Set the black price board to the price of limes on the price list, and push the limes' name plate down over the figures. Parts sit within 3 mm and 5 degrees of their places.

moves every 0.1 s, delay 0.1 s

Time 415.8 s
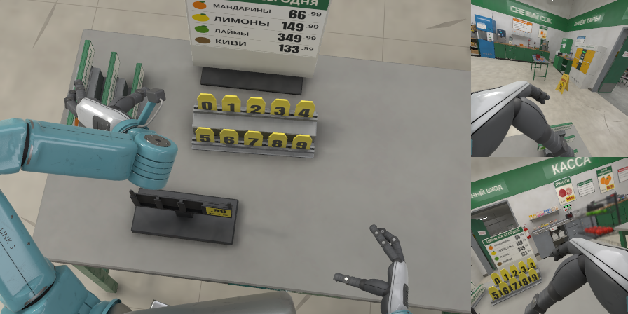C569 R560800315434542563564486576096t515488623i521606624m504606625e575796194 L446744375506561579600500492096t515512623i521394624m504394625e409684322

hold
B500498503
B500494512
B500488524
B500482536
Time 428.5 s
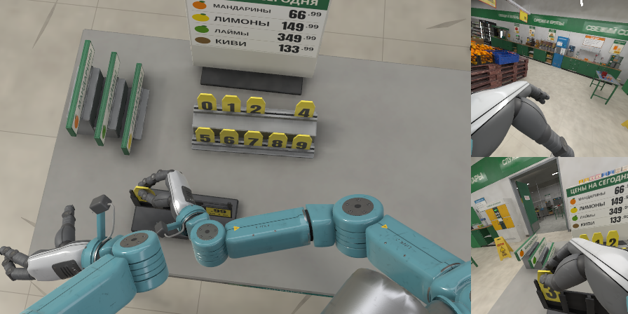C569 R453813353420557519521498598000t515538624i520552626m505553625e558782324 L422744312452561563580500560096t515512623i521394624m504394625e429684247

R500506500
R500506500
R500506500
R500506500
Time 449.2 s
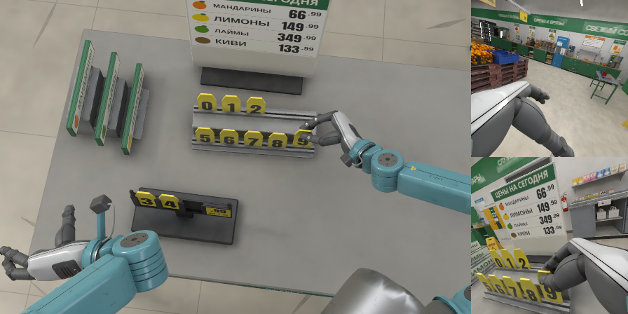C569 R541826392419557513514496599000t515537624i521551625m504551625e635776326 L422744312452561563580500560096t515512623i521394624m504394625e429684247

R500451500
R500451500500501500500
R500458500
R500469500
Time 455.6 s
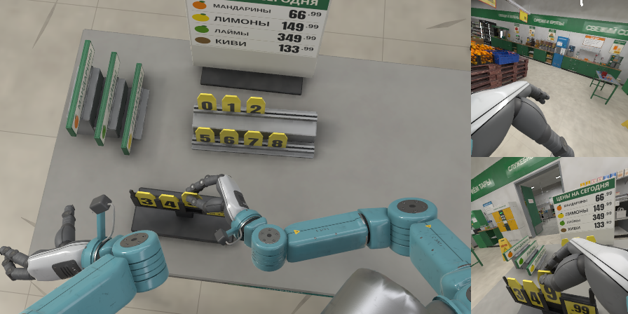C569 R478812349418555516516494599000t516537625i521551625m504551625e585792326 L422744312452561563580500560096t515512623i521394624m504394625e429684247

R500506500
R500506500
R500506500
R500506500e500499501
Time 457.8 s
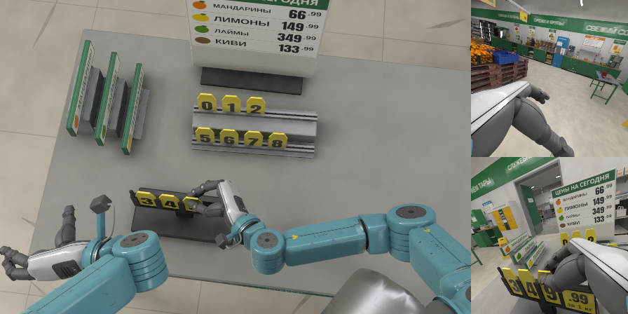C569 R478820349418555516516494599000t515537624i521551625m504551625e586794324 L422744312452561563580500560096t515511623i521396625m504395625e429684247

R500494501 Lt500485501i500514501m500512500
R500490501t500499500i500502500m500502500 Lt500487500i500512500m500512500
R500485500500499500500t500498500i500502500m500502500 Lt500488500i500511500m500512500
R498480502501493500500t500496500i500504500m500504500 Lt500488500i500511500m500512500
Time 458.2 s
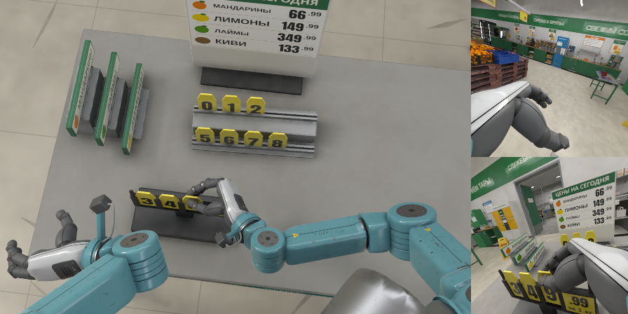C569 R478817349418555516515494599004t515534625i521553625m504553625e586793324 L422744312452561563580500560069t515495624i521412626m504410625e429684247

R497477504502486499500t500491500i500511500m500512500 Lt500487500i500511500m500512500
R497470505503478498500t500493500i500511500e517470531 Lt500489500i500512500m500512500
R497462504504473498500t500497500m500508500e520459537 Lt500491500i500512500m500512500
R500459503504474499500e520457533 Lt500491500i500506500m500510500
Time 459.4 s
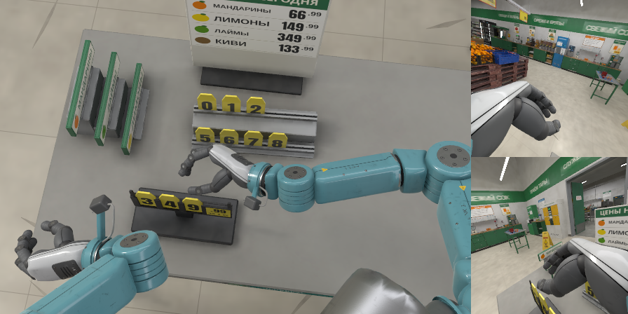C569 R478791350422557476462486592023t515527625i521565625m504565625e598768345 L422744312452561563580500560013t516466622i521439624m504437624e429684247

B502504494
B505511482
B509519469
B513526458
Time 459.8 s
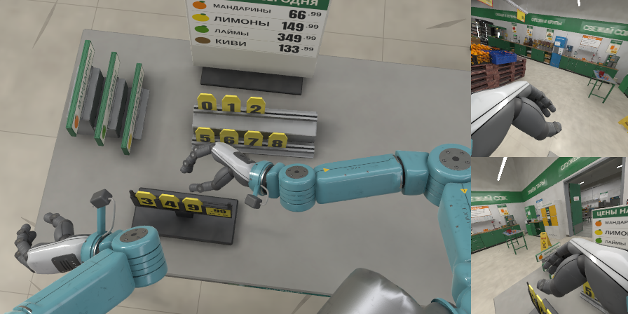C569 R479790352421557479466486593023t515527625i521565625m504565625e598768344 L421744316454561565582500558022t515471624i521434626m504434625e427684249

B517532448
B520537439
B522541432
B523543428
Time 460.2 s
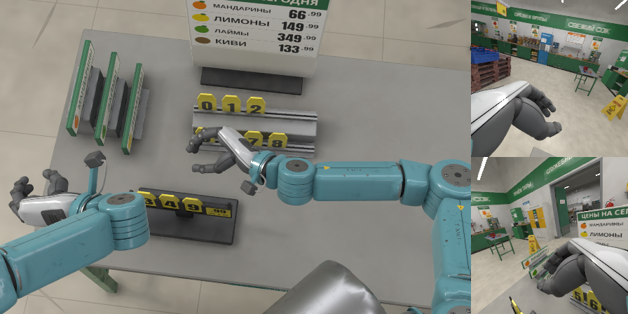C569 R482791363418557493481486597023t515527625i521565625m504565625e598768336 L419744337465561571590500543022t515471624i521434626m504434625e415684269

B525545425
B525546424
B525545425
B523542428
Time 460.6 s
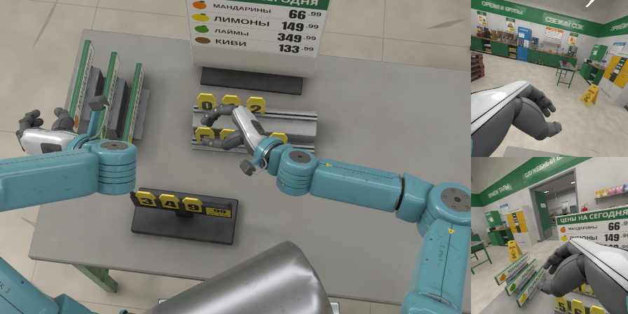C569 R487791376419557509501486599023t515527625i521565625m504565625e595768325 L420744363480561577597500525022t515472624i521434626m504434625e402684300

B521539434
B519535442
B516529451
B512523462
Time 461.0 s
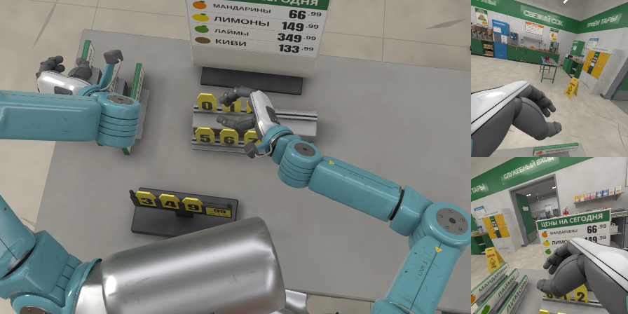C569 R496791389423557527523486596023t515527625i521565625m504565625e591768316 L428744391498561579600500503022t515472624i521434626m504434625e397684331

B508516474
B504508486
hold
hold
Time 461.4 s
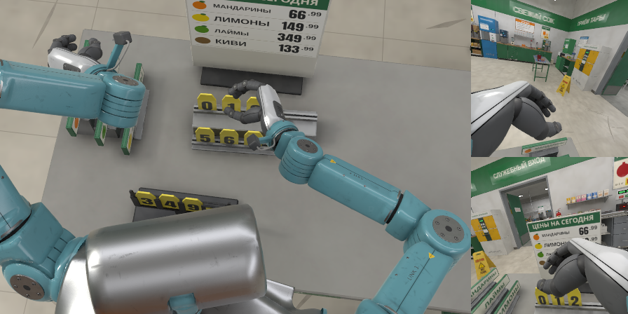C569 R500791392425557532529486595023t515527625i521565625m504565625e589768312 L432744399503561579600500496022t515472624i521434626m504434625e396684344

hold
hold
hold
L489500500500495497500
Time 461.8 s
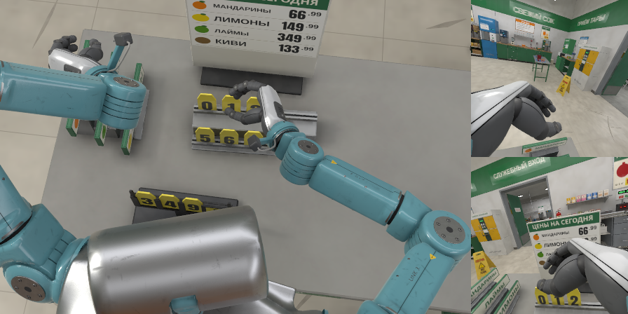C569 R500791392425557532529486595023t515527625i521565625m504565625e589768312 L432744399503561579600500496022t515472624i521434626m504434625e396684343

L476499500500490492500
L462499501500485486500
L453501501500482482500
L454504500501483477500e453526474
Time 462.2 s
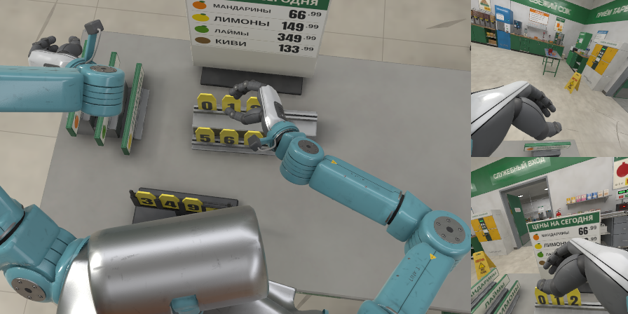C569 R500791392424557532529486595023t515527625i521565625m504565625e589768312 L420744399499561579598486512022t515472624i521434626m504434625e388687340

L461506500501487473500e451536471
L473507502502493469500e449555474
L485509505504499467500
L498510509506503465500
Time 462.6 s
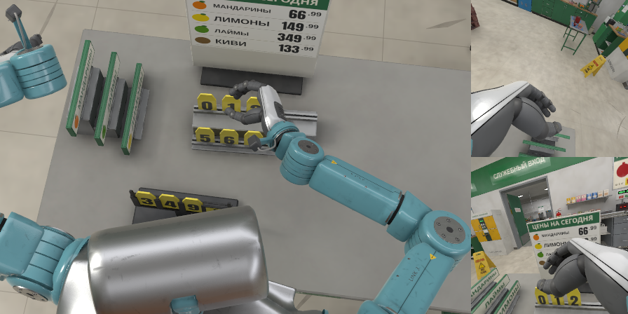C569 R500791392424557532529486595023t515527625i521565625m504565625e589768312 L407746399508558581584453526022t515472624i521434626m504434625e367704329

L509509513507505464500
L515510516505502464500e497582503
L516513518503498464500e506561503
L513517518498493465500e507543501
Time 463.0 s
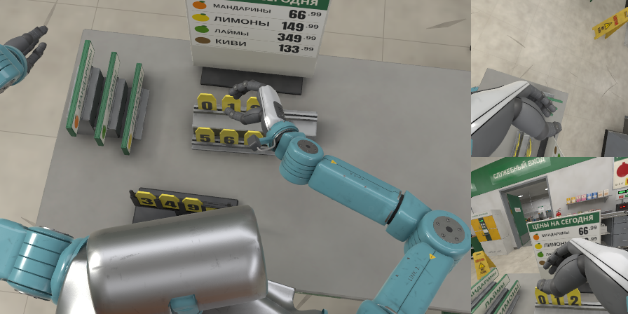C569 R500791392425557532529486595023t515527625i521565625m504565625e589768312 L411749405540536584544412517022t515472624i521434626m504434625e358741328

L509521518493489467500
L506527516487485470500
L505533515483482473500
L504536512479480476500
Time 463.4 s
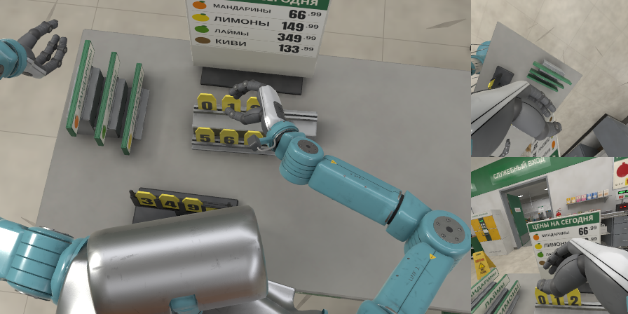C569 R500791392425557532529486595023t515527625i521565625m504565625e589768312 L415759413539528588495405532022t515472624i521434626m504434625e361755329

L502538509476480478500
L502539505474479481500e511513511
L502540503472479483500
L504540500471478486500
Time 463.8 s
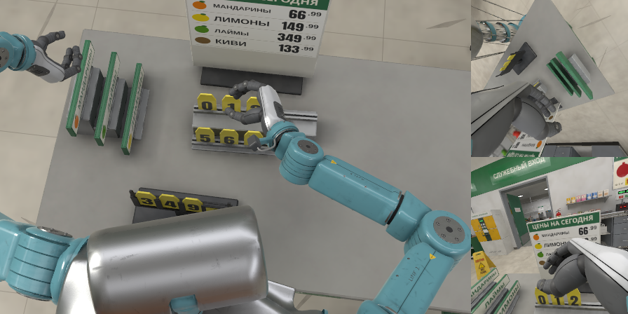C569 R500791392425557532529486595023t515527625i521565625m504565625e589768312 L415776416524549584455429554022t515472624i521434626m504434625e365759332

L504539498470478488500
L505536496470478490500
L505534496470477491500
L507531496469477493500
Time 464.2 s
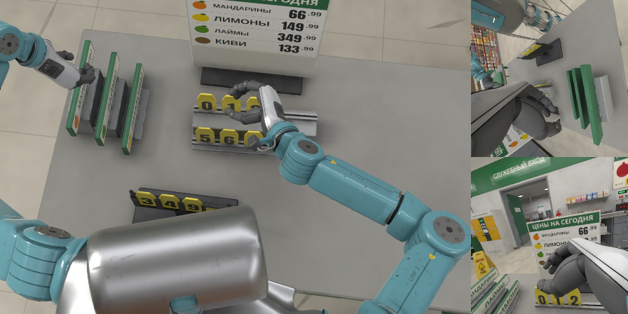C569 R500791392425557532529486595023t515527625i521565625m504565625e589768312 L417793414511578561426465558022t515472624i521434626m504434625e371765338

L508528497469476495500
L510523501471475498500
L511519506473475500500
L511517512478477501500
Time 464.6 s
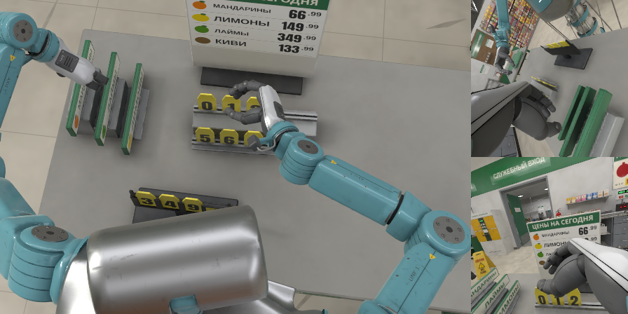C569 R500791392425557532529486595023t515527625i521565625m504565625e589768312 L420805413501597524407492537022t515472624i521434626m504434625e380769346

L511516515483480502500
L508515514489486502500
L505514510495492502500
L502509505499496501500
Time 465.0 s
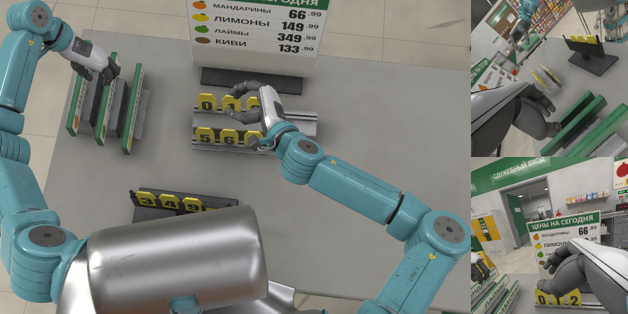C569 R500791392425557532529486595023t515527625i521565625m504565625e589768312 L424812417496600501401496514022t515472624i521434626m504434625e391769355

hold
L500500501500500500500
hold
hold
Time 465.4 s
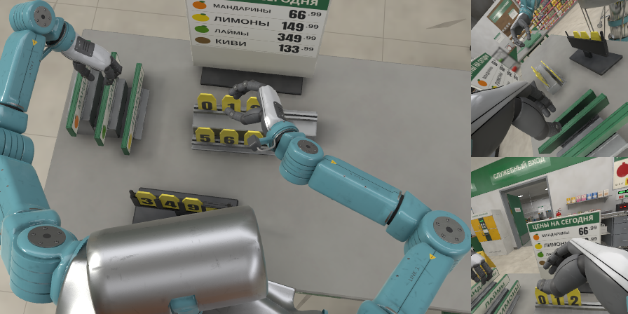C569 R500791392425557532529486595023t515527625i521565625m504565625e589768312 L424813418495600500401495512022t515472624i521434626m504434625e392769356

L500505498
L501511496
L501517497
L500520498
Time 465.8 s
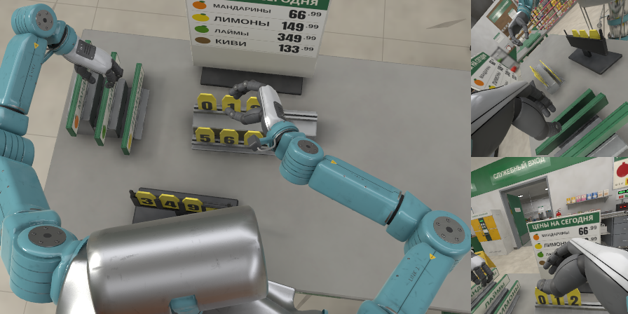C569 R500791392424557532529486595023t515527625i521565625m504565625e589768312 L424816417495600501401495512022t515472624i521434626m504434625e392770355

L500522500
L500522500
L500522500
L500522500
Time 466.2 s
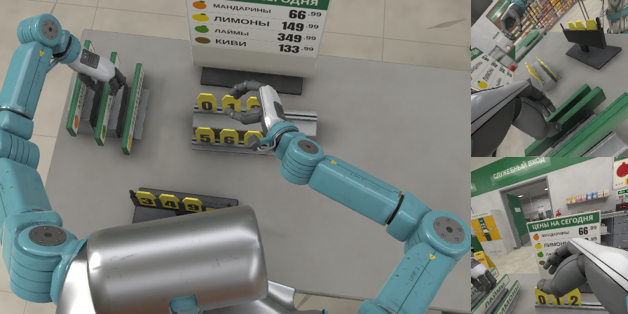C569 R500791392425557532529486595023t515527625i521565625m504565625e589768312 L424826417495600500401495512022t515472624i521434626m504434625e394773354

L500519500
L500515500
L500508500
L500503500
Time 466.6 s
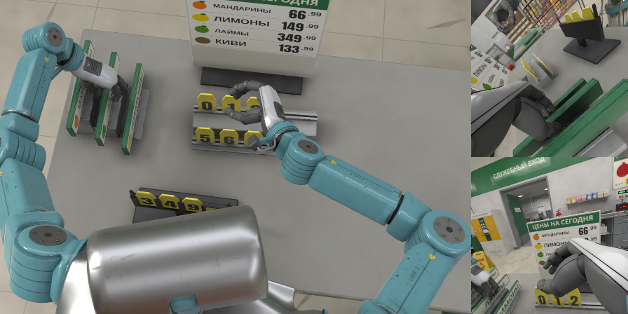C569 R500791392425557532529486595023t515527625i521565625m504565625e589768312 L424833417495600500401495512022t515472624i521434626m504434625e396775354

Le501504499
hold
hold
Lt500497500i500504500m500503500
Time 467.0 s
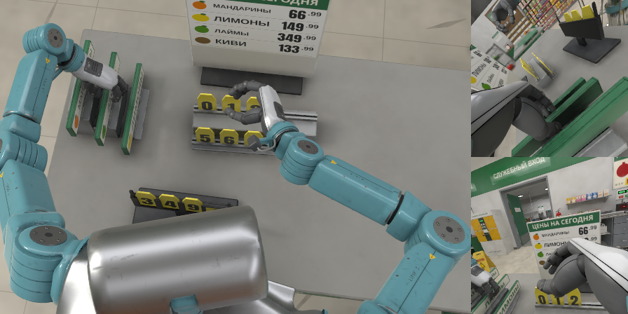C569 R500791392424557532529486595023t515527625i521565625m504565625e589768312 L424833417495600501401495512022t515472624i521434626m504434625e397776354

Lt500494500i500506500m500505500
Li500506500m500505500
Lt500495500i500507500m500505500
Lt500496500i500507500m500505500
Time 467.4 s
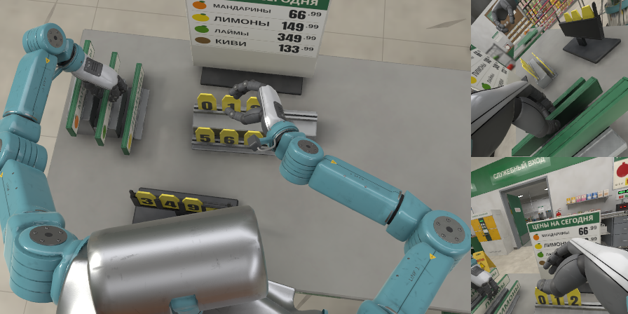C569 R500791392425557532529486595023t515527625i521565625m504565625e589768312 L424833417495600501401495512012t515467624i521440626m504439625e397776354

Lt500501500i500502499m500505500
Lt500497499i500504499m500501500
Lt501492498i500505498m500500499
Lt501487497i499508498m500501499
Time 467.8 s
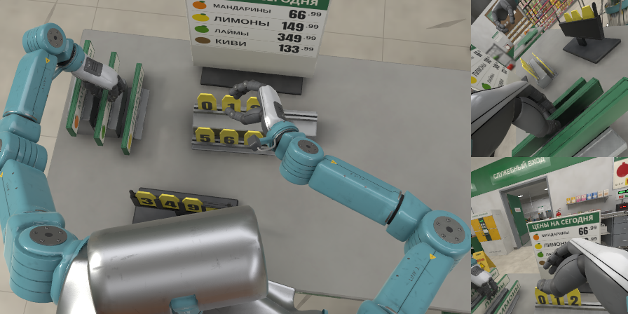C569 R500791392425557532529486595023t515527625i521565625m504565625e589768312 L424833417495600501401495512010t515468625i521443626m504442626e397776354

Lt501487496i499509497m500503498
L500499500
L500493500
L500485500
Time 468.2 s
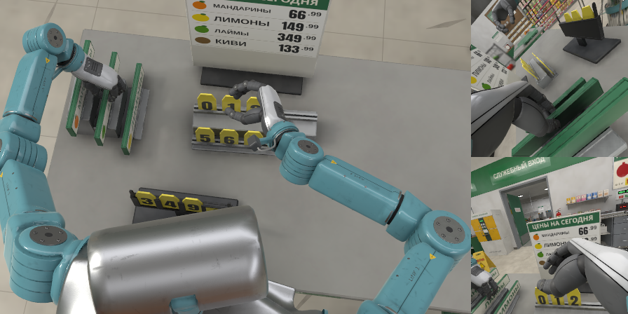C569 R500791392424557532529486595023t515527625i521565625m504565625e589768312 L424833417495600500401495512008t515466624i521443626m504442625e397776354

L500474500
L500464500
L500455500
L500452500500500500500
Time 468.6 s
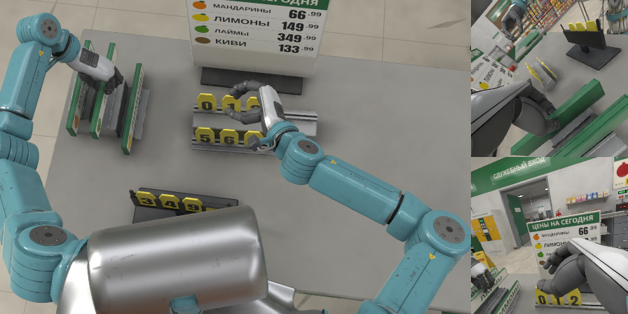C569 R500791392424557532529486595023t515527625i521565625m504565625e589768312 L424821417495600501401495512008t515466624i521443626m504442625e394773354

L500457500
L500468500
L500482500
hold
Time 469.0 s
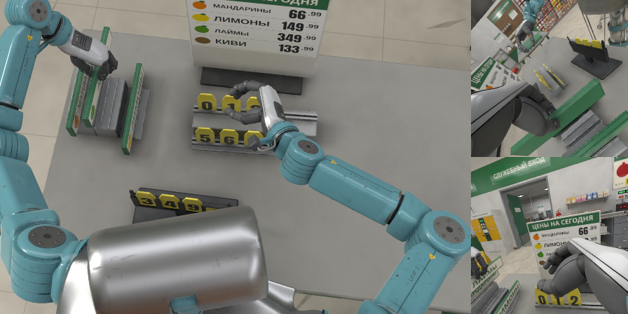C569 R500791392424557532529486595023t515527625i521565625m504565625e589768312 L424805417495600501401495512008t515466624i521443626m504442625e390768355

hold
hold
hold
L504495496500506500500
L509490491500513500500
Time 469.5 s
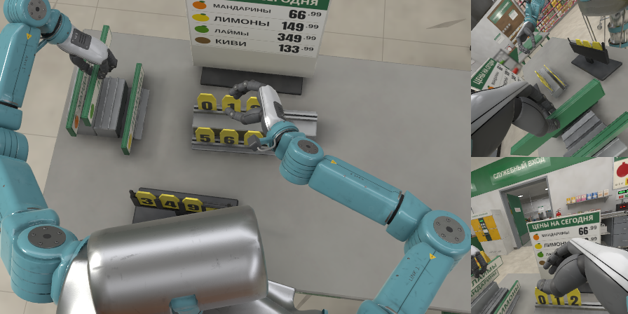C569 R500791392424557532529486595023t515527625i521565625m504565625e589768312 L424804417495600501401495512008t515466624i521443626m504442625e390767356

L515486485500521499500e504492506
L519486481499527499500e503486508
L521489477499530499500e501484508
L523493475499530499500e501485507
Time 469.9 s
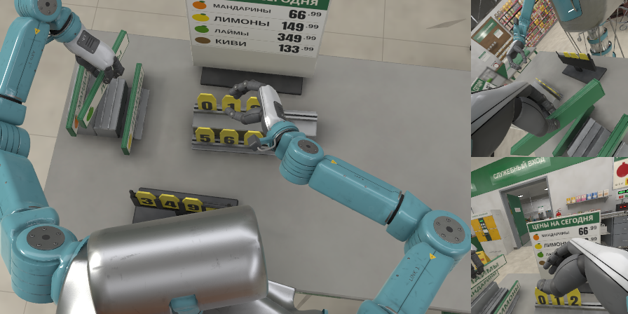C569 R500791392425557532529486595023t515527625i521565625m504565625e589768312 L430799411496600502408495539008t515466624i521443626m504442625e392764358

L526496471499529499500e501487506
L528498467498528499500e501488505
L529500462498526500500e501490504
L529500459498524500500e503495503
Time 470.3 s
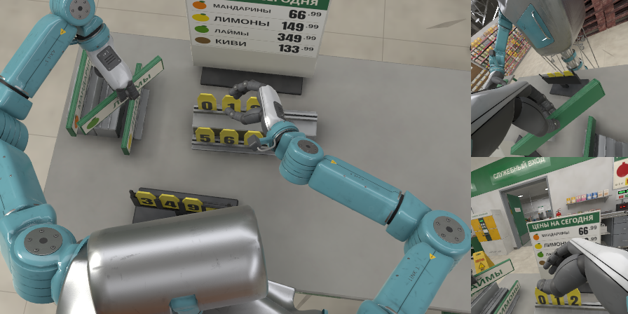C569 R500791392424557532529486595023t515527625i521565625m504565625e589768312 L441797399498600502433497574008t515466624i521443626m504442625e392758361

L528500458499522499500e504496503
L527500457499521499500e506500503
L526500457498519500500e510504504
L525501457498518500500e513506505
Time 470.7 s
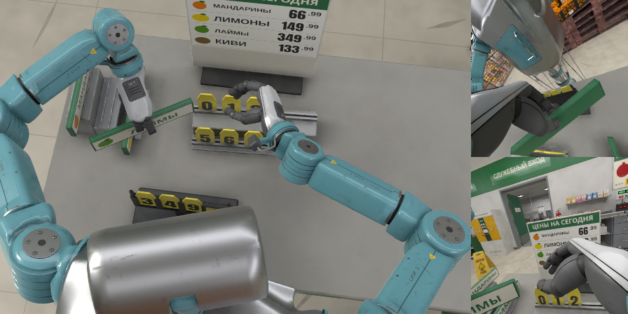C569 R500791392425557532529486595023t515527625i521565625m504565625e589768312 L452797382498600501461498592008t515466624i521443626m504442625e393756362

L524501457499519499500e514500507
L523502457499519500500e518500508
L522505459499519500500e522505507
L520508462498518500500
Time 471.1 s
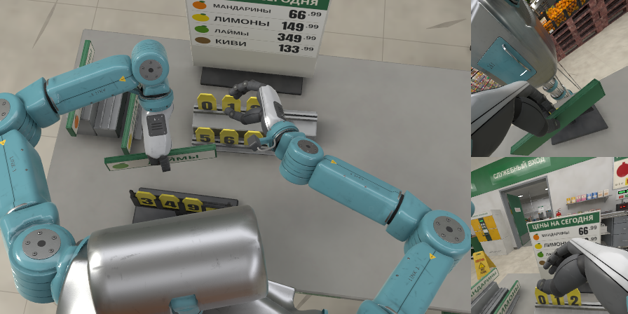C569 R500791392425557532529486595023t515527625i521565625m504565625e589768312 L463798363498600501488499599008t515466624i521443626m504442625e399757365

L515510470498514500500
L509510480499510500500
L504507490
hold
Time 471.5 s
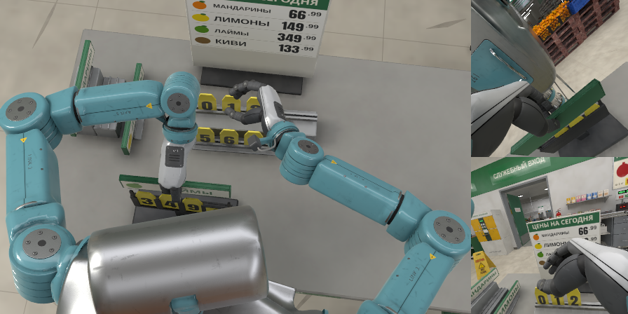C569 R500791392424557532529486595023t515527625i521565625m504565625e589768312 L469802351498600499509501600008t515466624i521443626m504442625e408761366

hold
hold
L501500500
L502502499499500500500
L502505499
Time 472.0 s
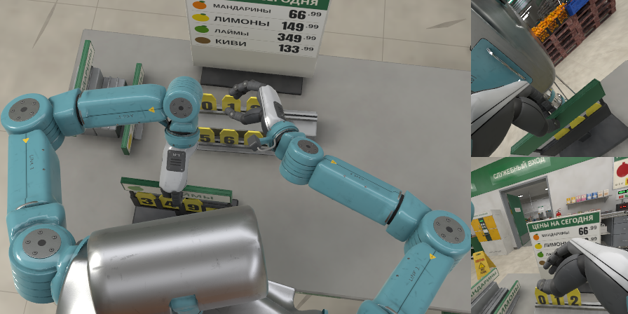C569 R500791392424557532529486595023t515527625i521565625m504565625e589768312 L470803350498600499510501599008t515466624i521443626m504442625e408762366

L501506499
L500506500
L500505500
L500505500
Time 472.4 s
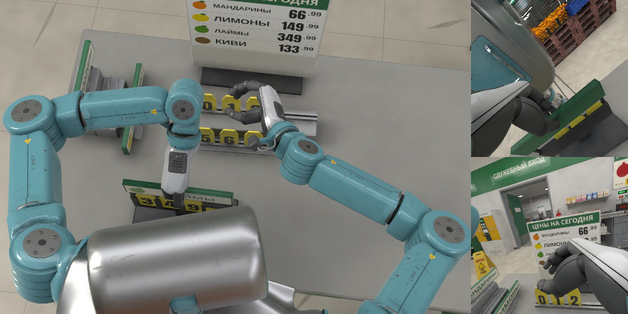C569 R500791392425557532529486595023t515527625i521565625m504565625e589768312 L470805349498600498510502599008t515466624i521443626m504442625e409763366

L500506500
L500506500
L500499500
hold
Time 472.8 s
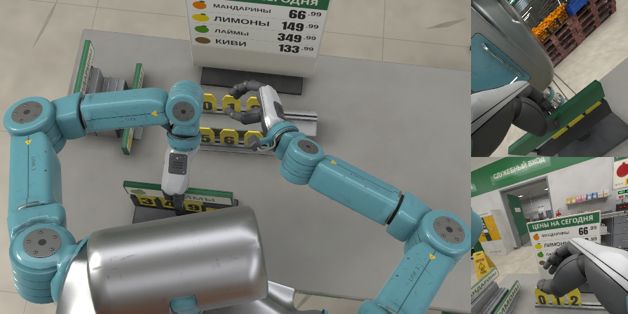C569 R500791392425557532529486595023t515527625i521565625m504565625e589768312 L470807349498600498510502599008t515466624i521443626m504442625e409764366

hold
hold
hold
Lt503489497
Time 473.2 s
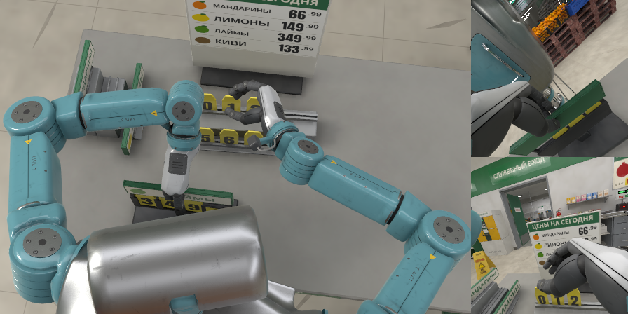C569 R500791392424557532529486595023t515527625i521565625m504565625e589768312 L470806349498600498510502599008t515466624i521443626m504442625e409764366

hold
L500498500
L500495499
L500492499
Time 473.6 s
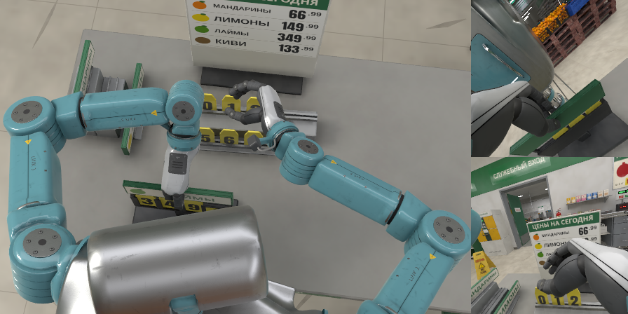C569 R500791392424557532529486595023t515527625i521565625m504565625e589768312 L470806349498600498510502599009t515466624i521443626m504442625e409764366

L500491499500499501500e501491504
L500493499501499502500e502488505
L500495500501500502500e502489504
L500497500
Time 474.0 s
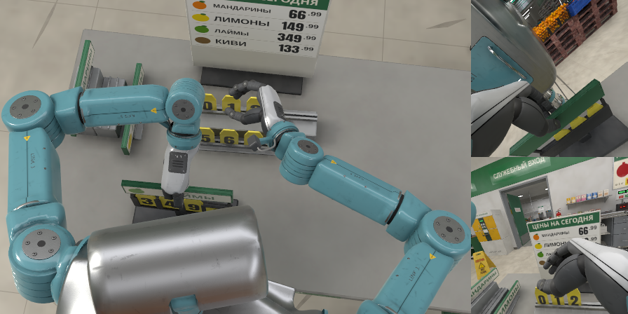C569 R500791392424557532529486595023t515527625i521565625m504565625e589768312 L470803349496600499509501600009t515466624i521443626m504442625e409760367

hold
hold
L500501500
L500503500500501500500
L500505500500502500500
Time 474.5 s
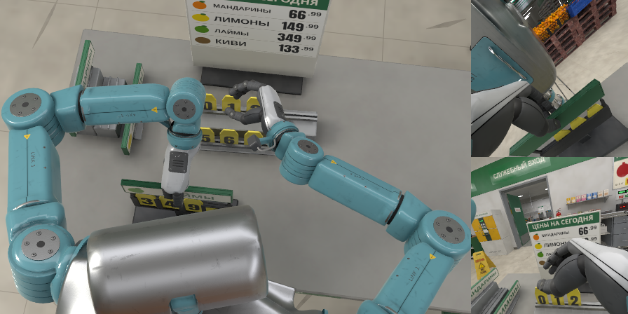C569 R500791392425557532529486595023t515527625i521565625m504565625e589768312 L470802349496600499510501600009t515466624i521443626m504442625e409759367

L500506500
L500506500
L500506500
L500506500t501488497
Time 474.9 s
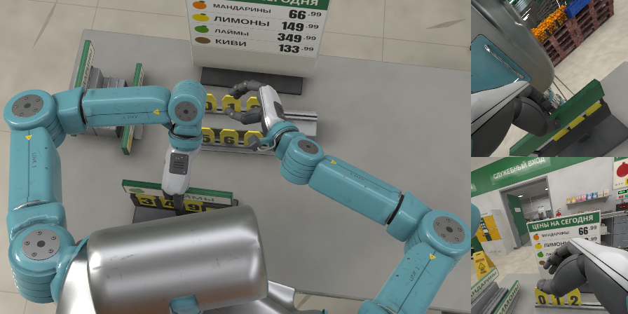C569 R500791392424557532529486595023t515527625i521565625m504565625e589768312 L470805349496600499512501599009t515466624i521443626m504442625e410760367

L500506500
L500506500
L500500500
hold
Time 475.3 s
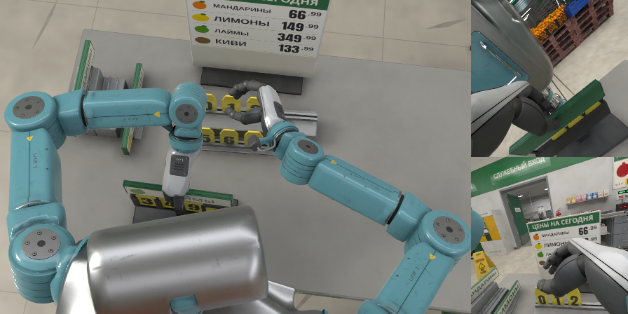C569 R500791392424557532529486595023t515527625i521565625m504565625e589768312 L470807349496600499512501599008t515466625i521443626m504442625e410761367

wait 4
Lt502487496i499510496
Lt503475489i499518492m500507497
L500501500t506461479i498527485m501512494
L500502500t507456474i497531482m501514493
L500504500
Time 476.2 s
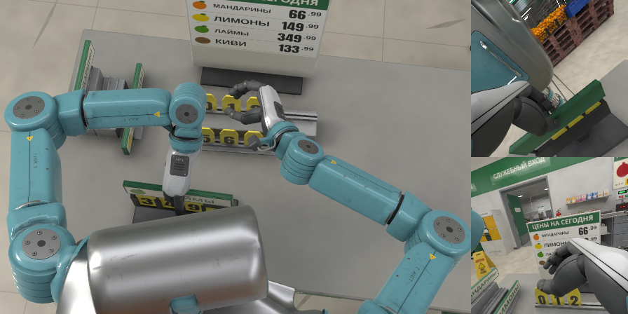C569 R500791392424557532529486595023t515527625i521565625m504565625e589768312 L470807349496600499511501599007t515465624i522444626m504442625e410761367

L500507500
L500509500
L500509500
L499510500
